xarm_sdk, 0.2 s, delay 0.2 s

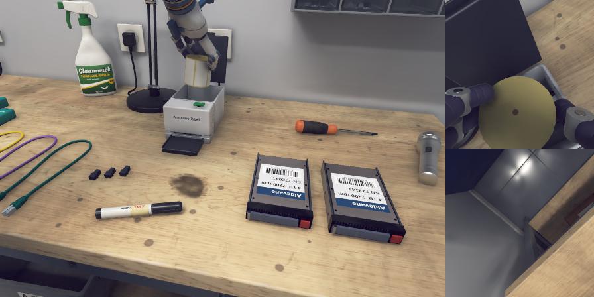R 667 -225 216, 0 0 -100, 0 100 0, 126, tips 0 -75 146, 12 74 147, -12 74 147. L 768 475 170, 46 36 -81, 26 -93 -27, 54, tips 0 36 145, 12 -30 146, -12 -39 147. Camera 439 -121 338, 47 71 -52, 84 -55 2
right.set_servo_cartesian([666.6, -225.0, 216.2, 179.9, -0.3, 179.9])
right.set_gripper_position(850)
right.move_thumb(0.0, -74.9, 145.6)
right.move_index(11.5, 73.6, 146.7)
right.move_middle(-11.5, 73.6, 146.7)
left.set_servo_cartesian([768.5, 474.6, 169.6, -161.6, -31.5, 5.5])
left.set_gripper_position(362)
left.move_thumb(0.0, 36.4, 145.2)
left.move_index(11.5, -30.0, 146.4)
left.move_middle(-11.5, -38.6, 146.9)

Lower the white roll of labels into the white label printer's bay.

right.set_servo_cartesian([666.9, -225.0, 216.1, 179.9, -0.3, 179.9])
left.set_servo_cartesian([766.6, 480.2, 145.4, -161.5, -31.4, 5.4])
left.set_gripper_position(264)
left.move_thumb(0.0, 23.0, 143.0)
left.move_index(11.5, -25.1, 145.6)
left.move_middle(-11.5, -23.2, 144.6)
